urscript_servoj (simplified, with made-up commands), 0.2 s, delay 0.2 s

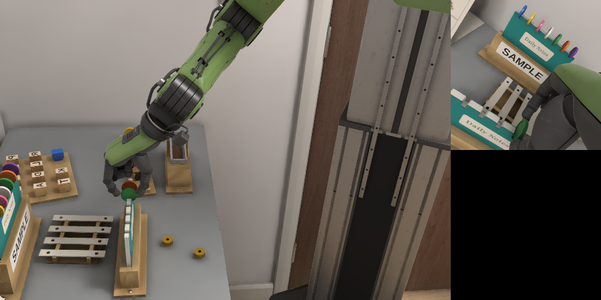R joints -11 35 96 -72 72, 387 -450 146, -2 0 -100, 48 -88 -1, 18, tips 16 24 124, 16 70 125, 6 44 65, -10 42 58. Torso joints 930. Base. Camera 1094 18 787, -78 -30 -54, -38 92 5
servoj([-0.1860, 0.6172, 1.6758, -1.2481, 1.2536])
rq_move(207)
set_thumb([0.016, 0.024, 0.124])
set_index([0.016, 0.070, 0.125])
set_middle([0.006, 0.044, 0.065])
set_ring([-0.010, 0.042, 0.058])
set_torso([0.930])
set_base([0.000, 0.000, 0.0000])

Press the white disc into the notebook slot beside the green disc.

servoj([-0.2950, 0.7009, 1.7531, -1.2365, 1.3358])
rq_move(164)
set_thumb([0.016, 0.013, 0.124])
set_index([0.016, 0.081, 0.125])
set_middle([0.006, 0.043, 0.072])
set_ring([-0.010, 0.041, 0.064])
set_base([0.000, 0.000, 0.0003])
